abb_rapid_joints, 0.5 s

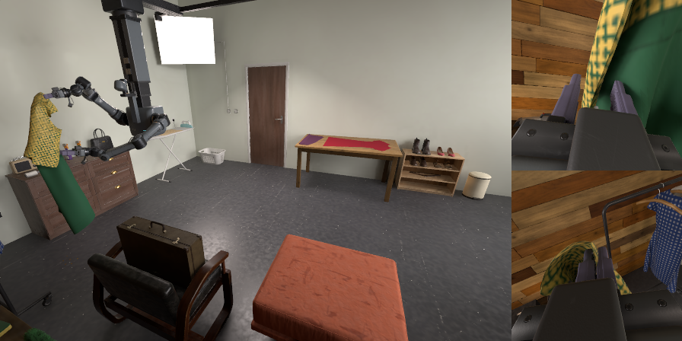R joints 137 9 -106 65 -81 -33 160, 697 -164 1238, 89 -42 -17, -43 -90 -1, 7. L joints 70 6 -99 70 49 -41 57, 724 -91 860, 95 -24 21, -25 -97 0, 44. Torso joints 589. Base. Camera 1733 1770 1314, -87 -33 -37, -34 94 -2
T_ROB_R: MoveAbsJ [136.9,9.5,-105.7,64.8,-80.9,-33.2,159.6], vmax, fine, tool0;
T_ROB_R: g_MoveTo 6.7;
T_ROB_L: MoveAbsJ [69.5,6.0,-98.7,69.6,48.7,-40.7,57.2], vmax, fine, tool0;
T_ROB_L: g_MoveTo 43.8;
Set_torso [588.7];
Set_base [0.0,0.0,0.0];

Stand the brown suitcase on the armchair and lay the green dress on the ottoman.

T_ROB_R: MoveAbsJ [136.8,9.5,-105.8,65.0,-80.9,-33.5,159.9], vmax, fine, tool0;
T_ROB_R: g_MoveTo 0.0;
T_ROB_L: MoveAbsJ [70.2,1.8,-95.9,59.5,42.0,-36.0,62.8], vmax, fine, tool0;
T_ROB_L: g_MoveTo 39.8;
